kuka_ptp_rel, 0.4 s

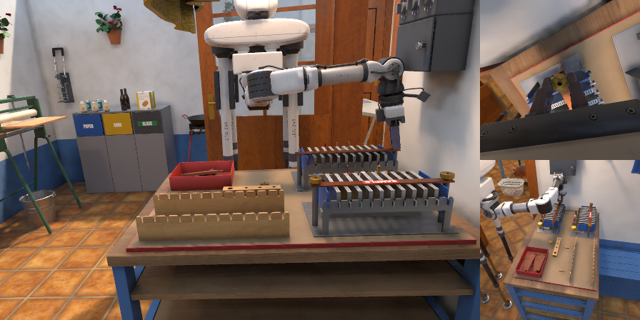R joints 4 100 -85 96 99 -84 17, 614 410 138, 2 17 -99, 97 -23 -2, 25. Torso joints 681. Base. Camera 1578 -3 391, -96 -6 -29, -5 100 -5

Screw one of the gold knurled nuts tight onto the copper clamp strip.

PTP_REL {A1 0.15, A2 2.78, A3 -2.62, A4 -0.06, A5 2.64, A6 2.68, A7 50.66}
GRIP(0.0)
